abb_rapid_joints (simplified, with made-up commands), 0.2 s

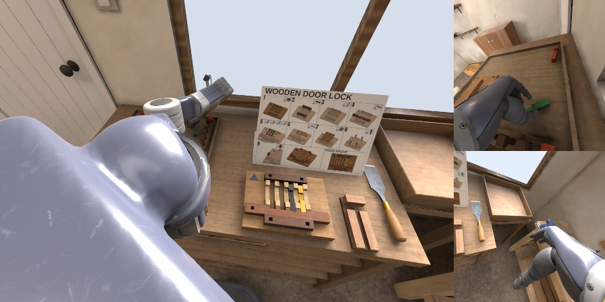R joints 50 85 -56 98 63 -97 37, 530 -238 330, 0 0 -100, 100 0 0, 96, tips 15 -12 123, 21 106 124, 4 106 125, -13 107 122, -28 104 102. L joints 65 71 -90 35 41 -95 145, 350 704 48, 4 29 -96, 96 -27 -4, 13, tips 15 -27 125, 15 -68 126, 6 -44 74, -10 -40 66, -21 -39 59. Torso joints 606. Base. Head 54 49. Camera 79 64 644, 38 52 -76, 81 -59 0
T_ROB_R: MoveAbsJ [49.7,84.5,-55.6,98.5,62.9,-96.7,37.1], v10, fine, tool0;
T_ROB_R: g_MoveTo 96.0;
T_ROB_R: Set_thumb [15.0,-12.1,123.1];
T_ROB_R: Set_index [21.1,105.7,124.2];
T_ROB_R: Set_middle [4.0,106.3,125.3];
T_ROB_R: Set_ring [-12.5,106.7,121.6];
T_ROB_R: Set_little [-28.1,104.4,102.2];
T_ROB_L: MoveAbsJ [65.4,71.5,-90.0,35.4,41.3,-95.2,144.8], v10, fine, tool0;
T_ROB_L: g_MoveTo 13.2;
T_ROB_L: Set_thumb [15.2,-27.4,124.8];
T_ROB_L: Set_index [15.1,-67.8,125.8];
T_ROB_L: Set_middle [6.4,-43.5,74.3];
T_ROB_L: Set_ring [-9.9,-39.8,65.7];
T_ROB_L: Set_little [-21.5,-39.1,59.5];
Set_torso [606.3];
Set_base [0.0,0.0,0.0];
Set_head [53.9,49.4];

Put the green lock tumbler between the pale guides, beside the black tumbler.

T_ROB_R: Set_thumb [14.9,-12.0,123.1];
T_ROB_L: MoveAbsJ [64.6,70.5,-89.9,33.7,40.9,-94.0,144.9], v60, fine, tool0;
T_ROB_L: g_MoveTo 13.7;
T_ROB_L: Set_thumb [15.4,-27.4,124.8];
T_ROB_L: Set_index [14.8,-67.9,125.8];
T_ROB_L: Set_middle [6.3,-43.5,74.4];
T_ROB_L: Set_little [-21.0,-39.1,58.7];
Set_base [-0.1,0.1,0.0];
Set_head [53.7,49.5];
